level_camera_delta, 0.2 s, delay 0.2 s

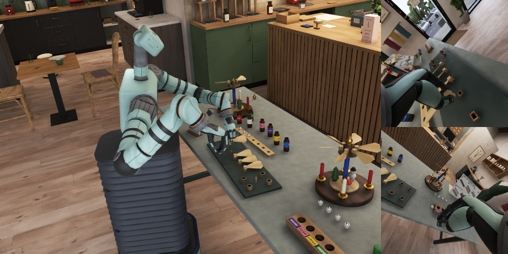R 35 618 1023, 0 100 1, 100 0 -1, 0, tips 12 36 104, 18 44 105, 3 41 105. L 116 849 1493, 0 100 0, -34 0 94, 1, tips 13 -29 104, 15 -49 106, 5 -37 54. Base. Camera 928, -4 45 89, 100 10 0

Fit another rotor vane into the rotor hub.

R500500500t500504499i500498499m500499499 L510443578500472500499t502486495i501515494m500499499 B500500500
